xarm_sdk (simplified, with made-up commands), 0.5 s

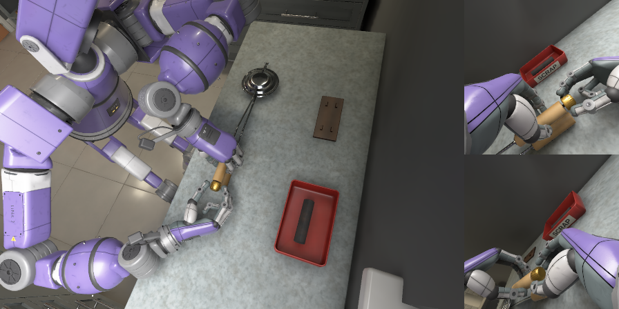R 499 -76 65, -23 97 0, 96 22 -16, 28, tips 15 25 124, 24 68 125, 7 69 125, -10 40 66. L 487 -17 71, 0 -1 -100, -99 -14 0, 19, tips 15 -28 124, 21 -61 125, 4 -61 125, -13 -59 121. Base. Camera 714 -173 633, -35 30 -89, 84 52 -16
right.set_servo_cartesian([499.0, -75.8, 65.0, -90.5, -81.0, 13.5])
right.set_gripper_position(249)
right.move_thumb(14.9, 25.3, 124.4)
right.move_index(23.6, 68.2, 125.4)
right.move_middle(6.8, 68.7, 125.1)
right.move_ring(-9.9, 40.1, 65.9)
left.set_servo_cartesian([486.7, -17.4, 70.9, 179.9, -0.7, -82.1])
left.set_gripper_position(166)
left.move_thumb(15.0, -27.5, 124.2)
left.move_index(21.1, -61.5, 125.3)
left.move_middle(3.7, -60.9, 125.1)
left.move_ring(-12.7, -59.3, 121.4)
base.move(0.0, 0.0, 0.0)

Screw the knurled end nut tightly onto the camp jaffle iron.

right.set_servo_cartesian([498.9, -75.5, 64.9, -89.8, -80.1, 12.9])
right.set_gripper_position(145)
right.move_thumb(15.0, 27.5, 124.5)
right.move_index(23.6, 58.4, 125.5)
right.move_middle(6.8, 59.1, 125.2)
right.move_ring(-9.9, 40.2, 66.4)
left.set_servo_cartesian([486.5, -17.3, 70.9, 179.9, -0.7, -82.0])
left.set_gripper_position(33)
left.move_thumb(15.7, -42.2, 120.2)
left.move_index(20.6, -53.7, 122.8)
left.move_middle(4.1, -58.0, 124.3)
left.move_ring(-12.4, -56.4, 120.3)
base.move(0.1, 0.1, 0.0)
